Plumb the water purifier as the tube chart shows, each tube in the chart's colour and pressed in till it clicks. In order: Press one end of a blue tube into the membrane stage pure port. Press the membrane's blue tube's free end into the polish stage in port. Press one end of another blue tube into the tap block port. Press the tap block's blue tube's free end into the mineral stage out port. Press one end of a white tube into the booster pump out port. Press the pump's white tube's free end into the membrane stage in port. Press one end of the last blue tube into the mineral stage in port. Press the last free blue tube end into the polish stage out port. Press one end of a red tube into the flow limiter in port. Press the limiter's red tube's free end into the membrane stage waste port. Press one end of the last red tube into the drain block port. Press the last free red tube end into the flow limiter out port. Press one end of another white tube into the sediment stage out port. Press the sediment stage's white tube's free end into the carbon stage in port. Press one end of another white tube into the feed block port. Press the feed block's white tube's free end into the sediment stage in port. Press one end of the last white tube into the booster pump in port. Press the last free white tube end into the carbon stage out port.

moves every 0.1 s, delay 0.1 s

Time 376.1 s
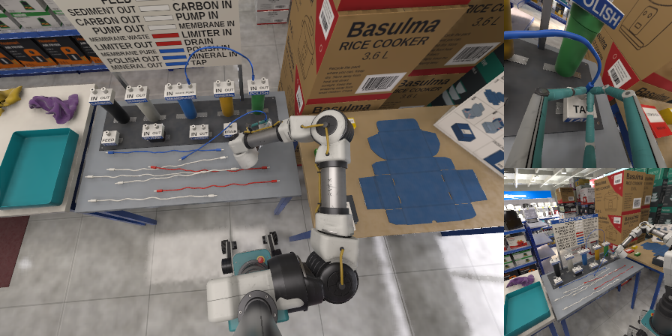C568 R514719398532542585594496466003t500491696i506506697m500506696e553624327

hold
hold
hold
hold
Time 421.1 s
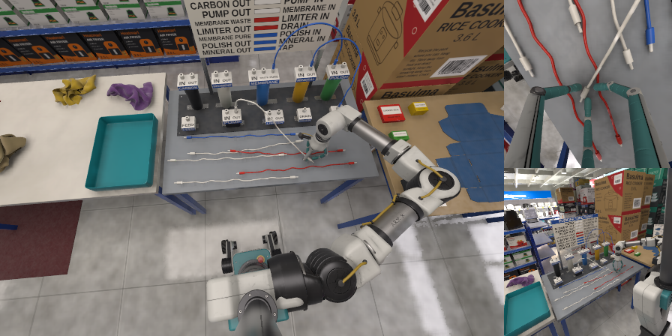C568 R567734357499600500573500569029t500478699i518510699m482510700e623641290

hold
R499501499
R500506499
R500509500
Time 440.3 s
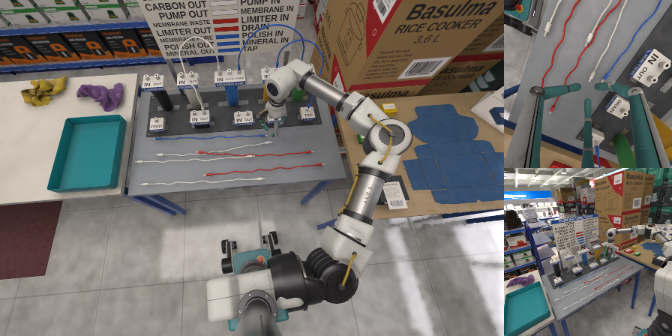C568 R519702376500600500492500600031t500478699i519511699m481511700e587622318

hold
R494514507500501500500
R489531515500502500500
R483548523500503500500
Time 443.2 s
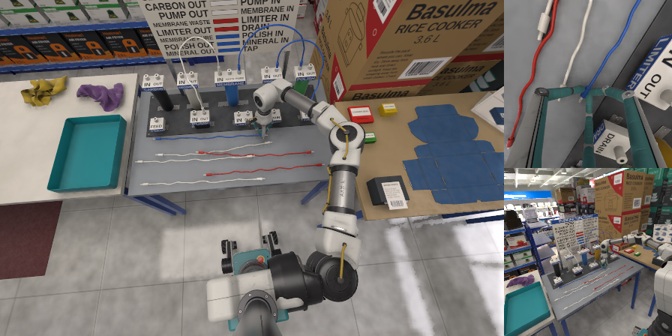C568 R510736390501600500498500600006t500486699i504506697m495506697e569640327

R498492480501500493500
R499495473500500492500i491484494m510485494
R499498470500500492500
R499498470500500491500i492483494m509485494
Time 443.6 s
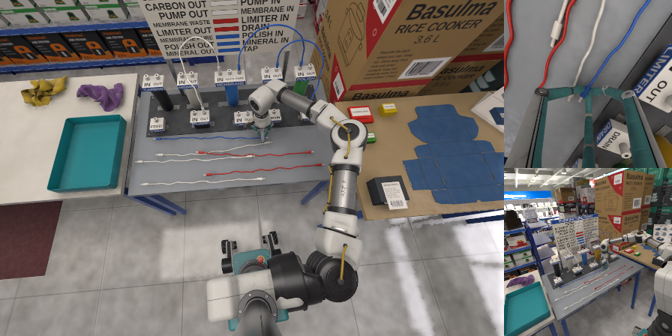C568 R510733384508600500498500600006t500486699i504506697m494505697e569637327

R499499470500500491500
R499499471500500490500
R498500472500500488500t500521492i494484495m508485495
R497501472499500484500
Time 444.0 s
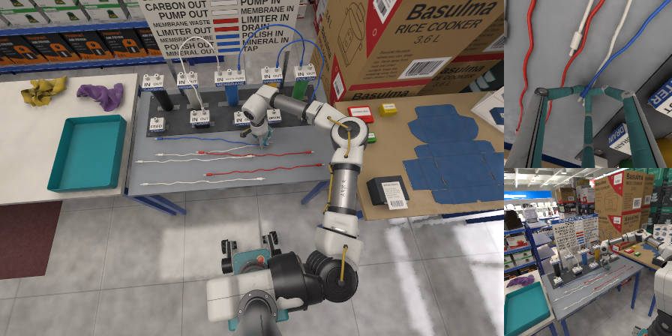C568 R511733375518598501498499600006t500485699i504505697m494504697e568633327

R496504477500500481500
R495508485500500480500i495483495m507485495
R495509492500500479500
R495508497500500479500t500522492i497483496e444509504
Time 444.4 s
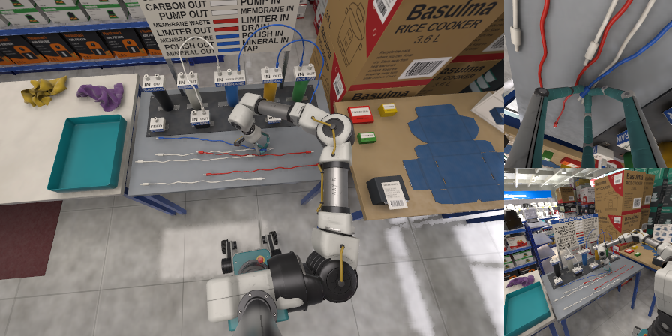C568 R511735368538593501498500600006t500485699i503505696m493503697e558631329

R494505498501500478500t500522493i486489493m518490492
R495504499501500478500
R496503499501500482500
Ri487487493m518488491
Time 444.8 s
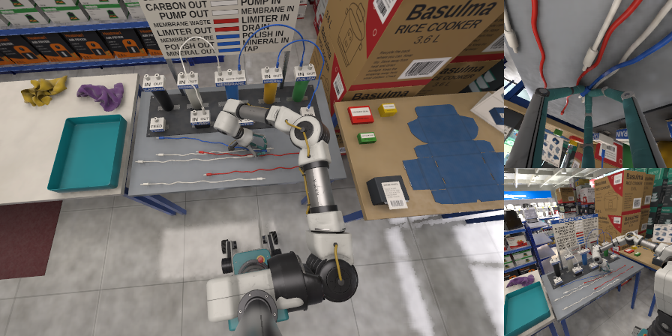C568 R511736368559581501498500600006t500486699i501506696m494505697e540634330

R500501499500500495500i487487493
hold
hold
hold
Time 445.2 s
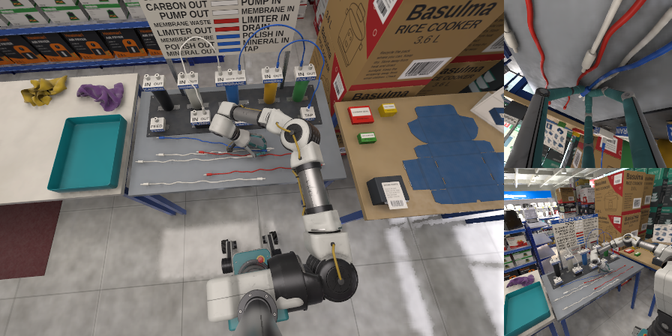C568 R511736368564576501498500600006t500487699i501506696m494505697e533637329

R501483499503501501500t500525490i482484490m523485488
R502465498506503502500t500536483i469476479m537477477
R509447495511505503500t500539481i465474476m540475474
R518440489515506505500m540475473
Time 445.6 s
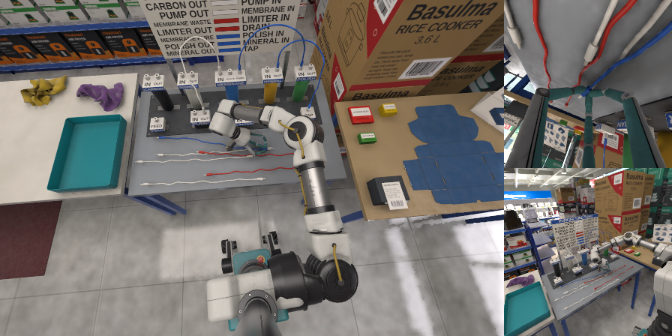C568 R512730368564577503500496600005t500489698i500507696m494506698e535633329

R533444482518507506500
R545452476519508507500i467472476
R554459471519509507500e571454477
R557463470519510508500
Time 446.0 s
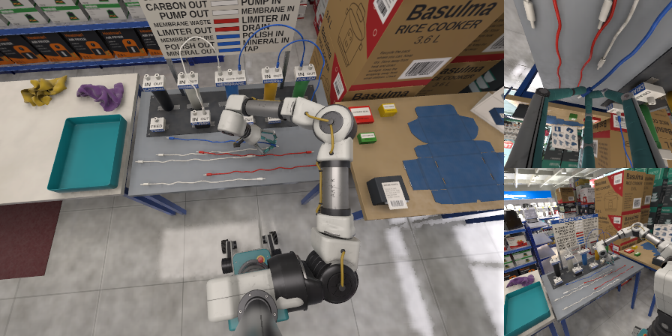C568 R522712363559580514508476597005t500490697i498508695m493506698e552616325

R558464469519510508500
R558464469519510509500
R559464469518510509500
R559464469518510509500
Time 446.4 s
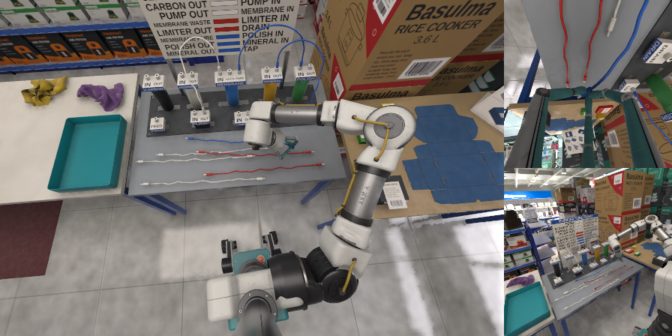C568 R541701355553581527522457587005t500490697i498508695m493506698e576603315

R558465469518510510500e585507446
R557465470518510510500e586519441
R552466475518510511500e581531440
R544467482518510511500e569539445
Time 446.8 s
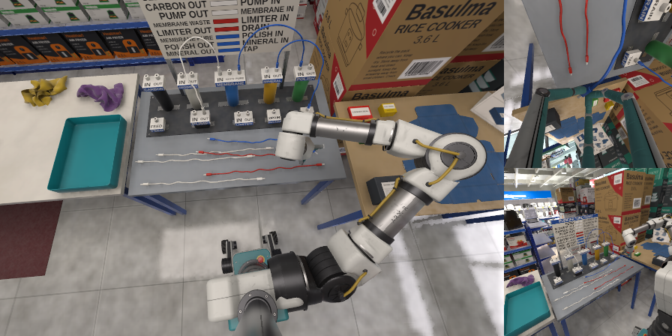C568 R560689345546580538537443574005t500490697i498508695m493506698e604603296

R526470496519510512500e548535460
R508474511519510513500e526523477
R486479528518510513500e503504499
R470482541518509513500e486491515
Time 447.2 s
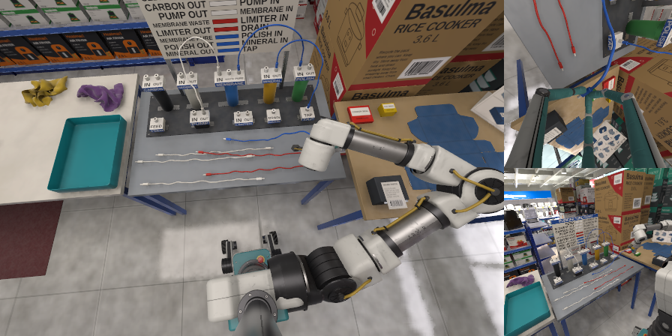C568 R567680346539577550553436556005t500490697i498508695m493506698e621613282

R460486549517509513500e476486526
R456487552517508514500e472488529
R455487552517508515500e471490529
R454487552517507515500e472493528
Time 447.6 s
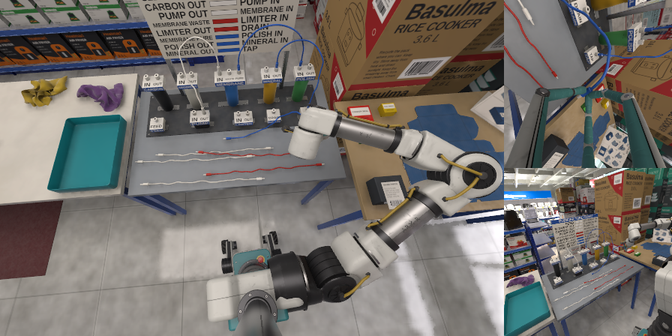C568 R555675363534572561568437537005t500490697i498508695m493506698e614608289

R454488553517506516500e471496527
R454488553516506516500e471499527
R455488553516506517500e470501526
R455487553516506517500e470503526
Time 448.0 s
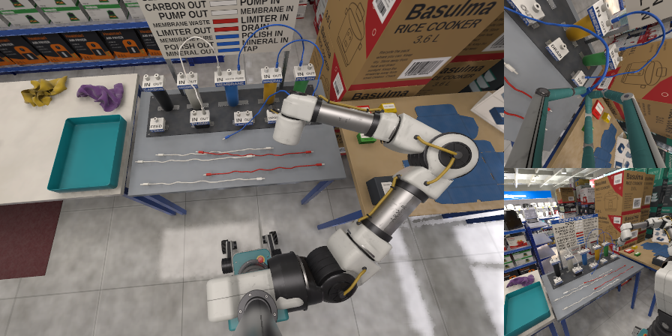C568 R540671382528565571581445519005t500490697i498508695m493506698e603605299

R455488553516505517500e470505525
R455488553516505517500e470508525
R456489553515505518500e468511525
R458490555515504518500e469513524
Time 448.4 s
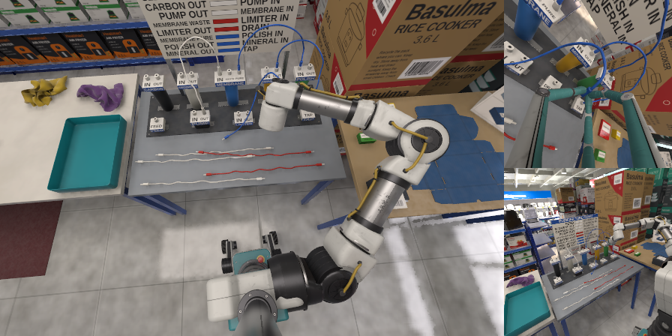C568 R525667400521557579591459505005t500490697i498508695m493506698e592606308

R465492559515504518500e472516522
R474496563515504518500m544476472e474515519
R485501566514503517500i473475479e480520517
R495505568513502516500e484525517
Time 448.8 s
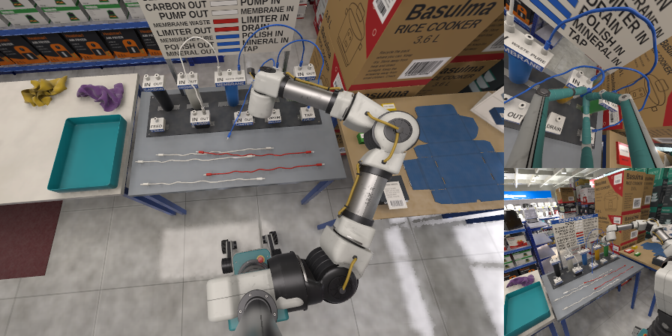C568 R514664421515547587598479494007t500491697i492505693m488502698e581610316

R502507567512502515500e488530516
R505509561510501514500t500516493i489480490m525497488e488530515
R505512543507501510500t500514495i493482493m522499491
R503514522t500481512i529502517m486520515
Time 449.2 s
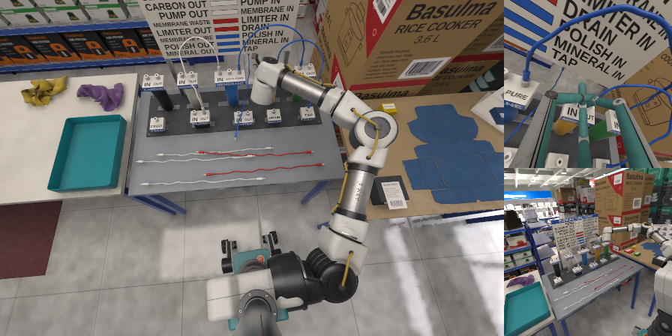C568 R514667443510539592599497490030t500515688i473499683m512481685e575618321

Ri528501515m487520513
Rt500489506i519497509m497514506
Rt500491505i519499507m498515504
R499498498t500496502i512496504m505511501
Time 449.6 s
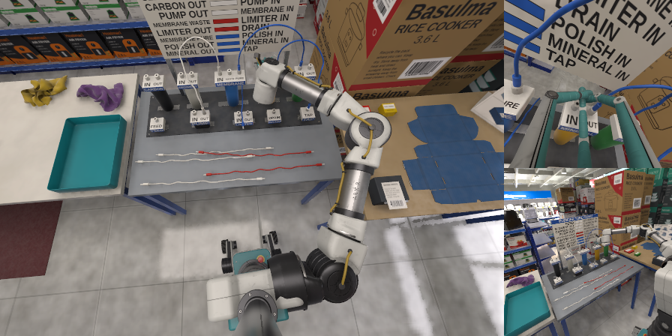C568 R515670447509537593600500490011t500505695i484502693m500487696e574621323

Rt500493503i515498505m501513502
Rt500491503i518499506m498514503
hold
hold
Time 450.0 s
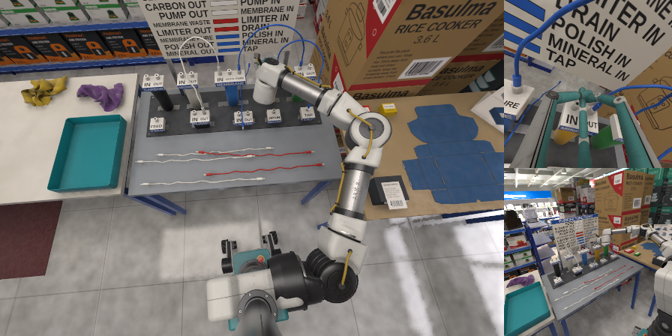C568 R515670447509537593600500490010t500505696i484502693m499487696e574621323

Rm499514503
hold
hold
hold
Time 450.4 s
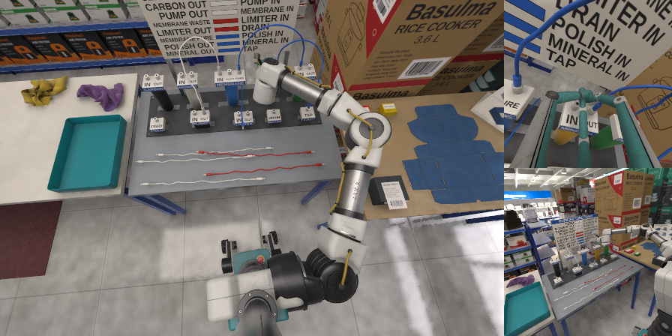C568 R515669447509537593600500490009t500505696i485502693m499487696e574621323

hold
hold
hold
hold
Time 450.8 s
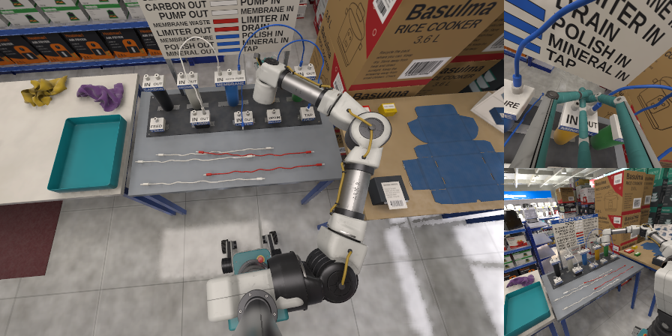C568 R515669447509537593600500490009t500505696i485502693m499487696e574621323

hold
hold
hold
hold
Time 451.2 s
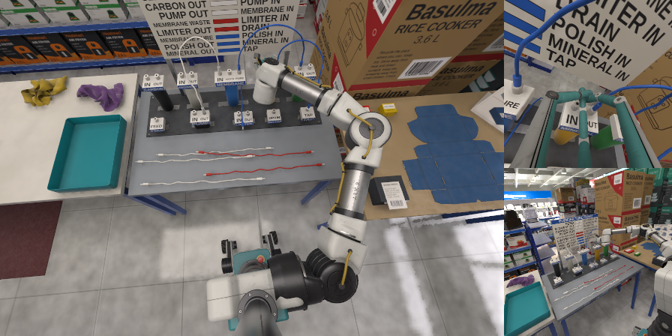C568 R515669447509537593600500490009t500505696i485502693m499487696e574621323

hold
hold
hold
hold
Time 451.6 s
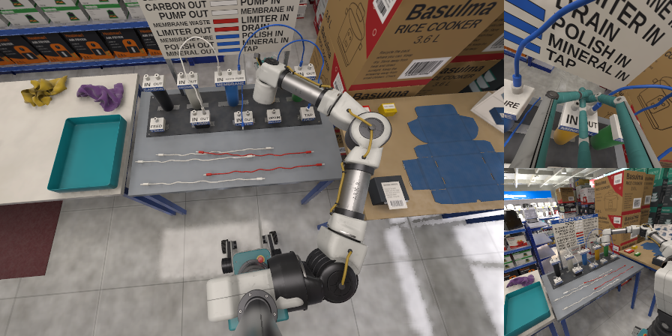C568 R515669447509537593600500490009t500505696i485502693m499487696e574621323

hold
hold
hold
hold
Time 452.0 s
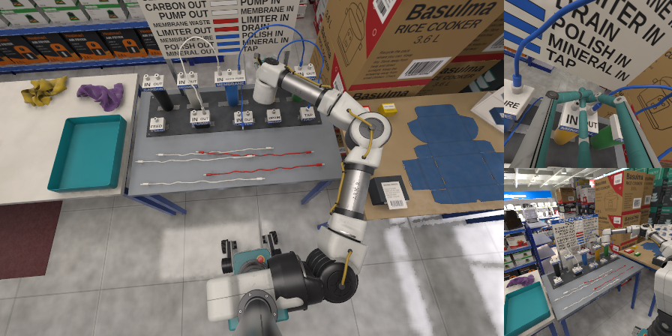C568 R515670447509537593600500490009t500505696i485502693m499487696e574621323

hold
hold
hold
hold
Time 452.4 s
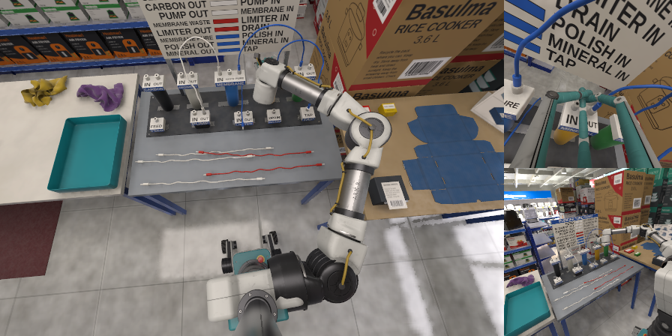C568 R515670447509537593600500490009t500505696i485502693m499487696e574621323

hold
hold
hold
hold
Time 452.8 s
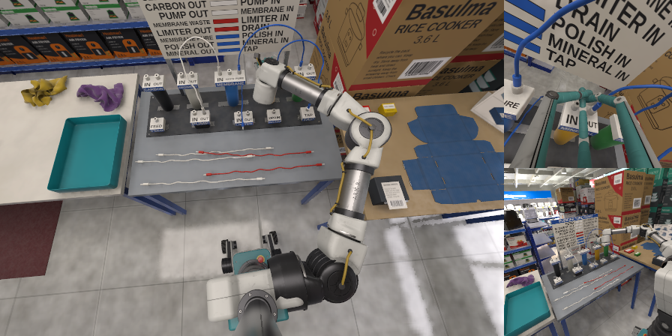C568 R515669447509537593600500490009t500505696i485502693m499487696e574621323

hold
hold
hold
hold
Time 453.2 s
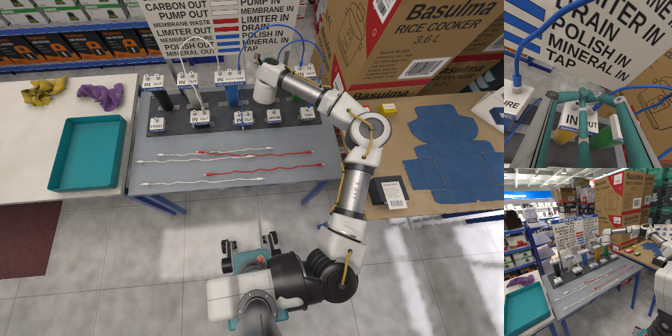C568 R515670447509537593600500490009t500505696i485502693m499487696e574621323

hold
hold
hold
hold
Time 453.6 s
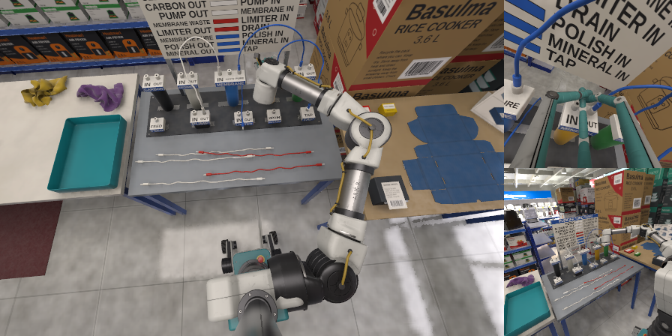C568 R515669447509537593600500490009t500505696i485502693m499487696e574621323

hold
hold
hold
hold
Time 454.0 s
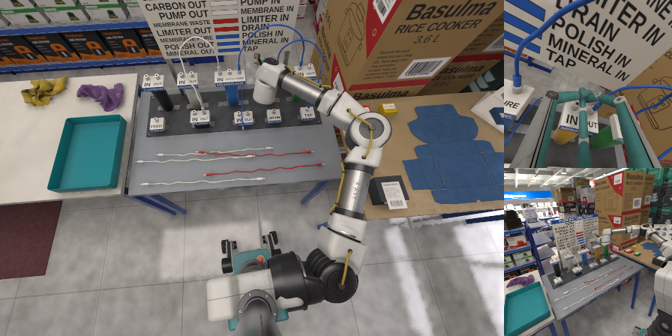C568 R515669447509537593600500490009t500505696i485502693m499487696e574621323

hold
hold
hold
hold
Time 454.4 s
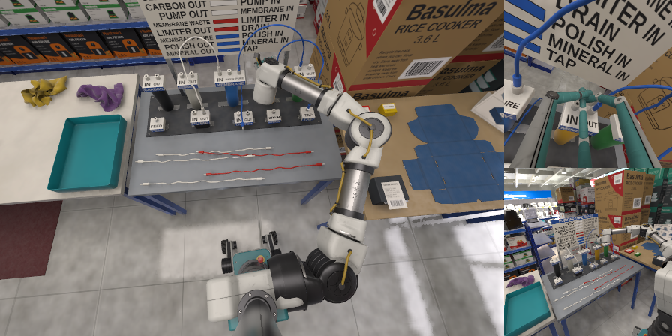C568 R515669447509537593600500490009t500505696i485502694m499487696e574621323

hold
hold
hold
hold
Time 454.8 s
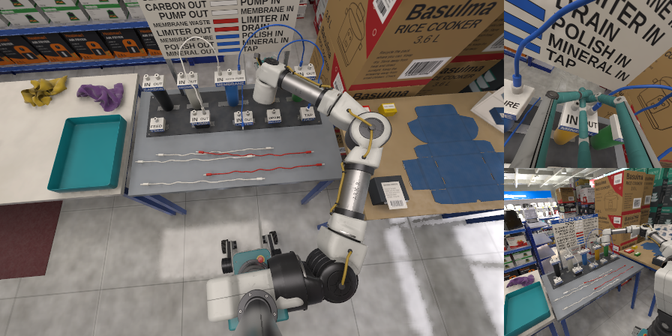C568 R515670447509537593600500490009t500505696i485502694m499487696e574621323

hold
hold
hold
hold
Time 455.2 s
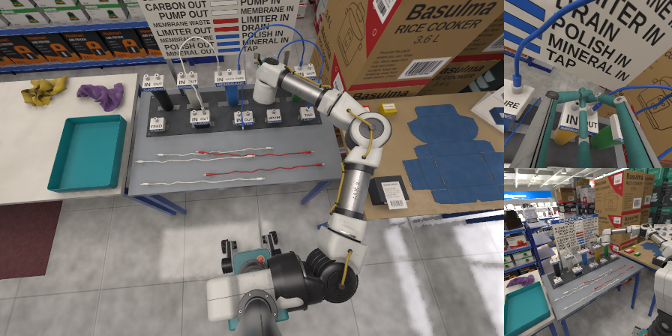C568 R515670447509537593600500490009t500505696i485502693m499487696e574621323

hold
hold
hold
hold
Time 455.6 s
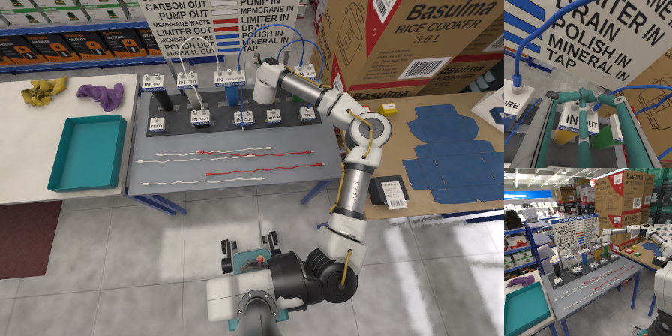C568 R515670447509537593600500490009t500505696i485502693m499487696e574621323

hold
hold
hold
hold
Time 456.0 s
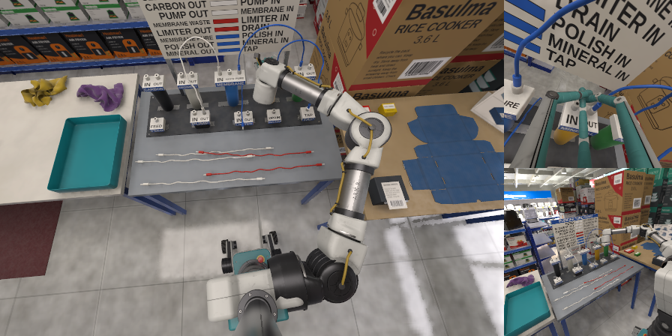C568 R515670447509537593600500490009t500505696i485502693m499487696e574621323

hold
hold
hold
hold
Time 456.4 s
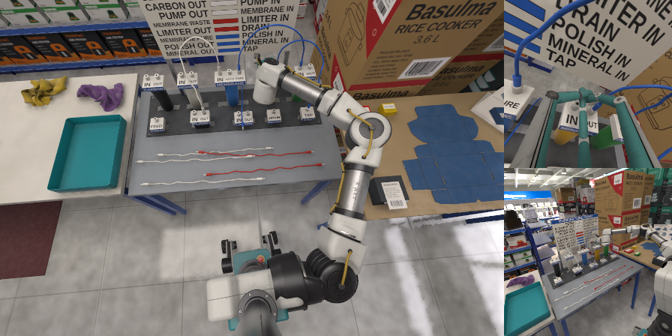C568 R515669447509537593600500490009t500505696i485502694m499487696e574621323

hold
hold
hold
hold
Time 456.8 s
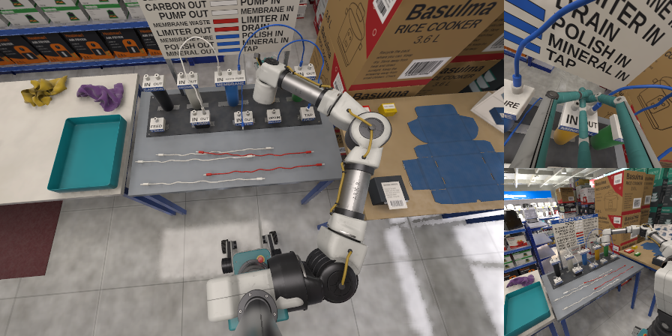C568 R515669447509537593600500490009t500505696i485502694m499487696e574621323

hold
hold
hold
hold
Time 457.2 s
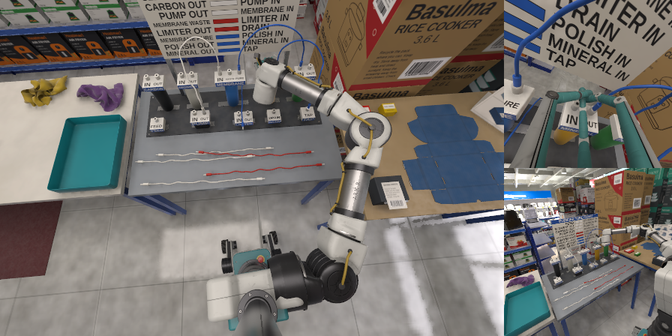C568 R515670447509537593600500490009t500505696i485502694m499487696e574621323

hold
hold
hold
hold
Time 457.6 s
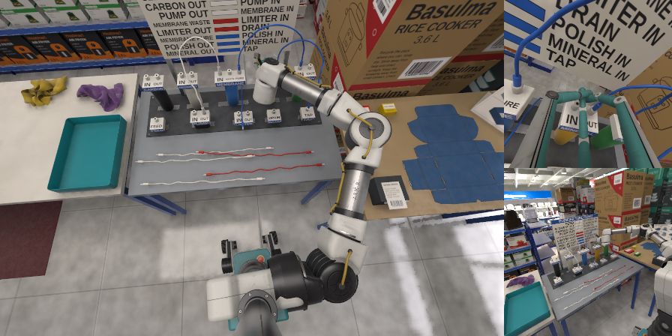C568 R515670447509537593600500490009t500505696i485502694m499487696e574621323

hold
hold
hold
hold
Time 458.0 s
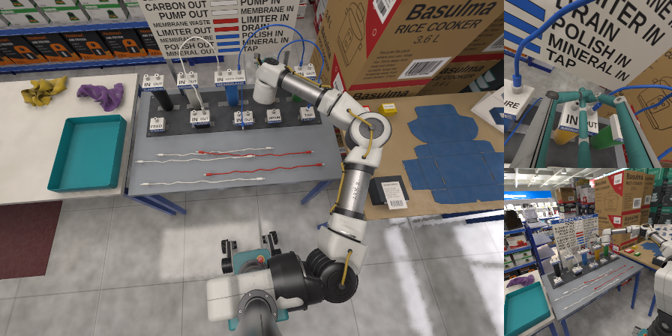C568 R515670447509537593600500490009t500505696i485502694m499487696e574621323

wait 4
Ri515503506m495508503
Rt500486503i520506506m491511503
Rt500478503i527510506m484515503
Rt500476502i530512505m482518502
